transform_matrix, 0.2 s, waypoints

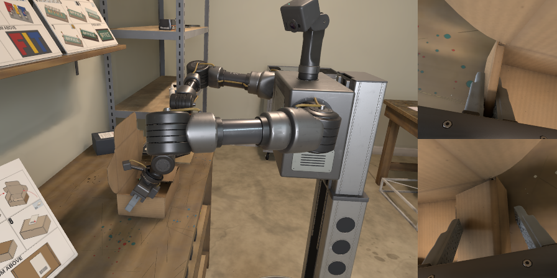R 576 -59 883, 50 26 -83, 11 -96 -24, 72. L 597 163 856, 54 -2 -84, -3 -100 0, 9. Base. Camera 292 1072 1437, 6 -94 -35, -100 -7 3
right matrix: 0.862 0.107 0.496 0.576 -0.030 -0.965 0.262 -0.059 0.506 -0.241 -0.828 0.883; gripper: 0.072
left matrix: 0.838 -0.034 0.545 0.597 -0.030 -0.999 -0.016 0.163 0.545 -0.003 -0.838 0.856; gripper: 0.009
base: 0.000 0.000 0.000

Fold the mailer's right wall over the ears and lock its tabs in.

right matrix: 0.842 0.036 0.539 0.584 -0.026 -0.994 0.107 -0.063 0.539 -0.104 -0.836 0.872
left matrix: 0.821 -0.028 0.570 0.600 -0.023 -1.000 -0.017 0.164 0.571 0.001 -0.821 0.842; gripper: 0.004
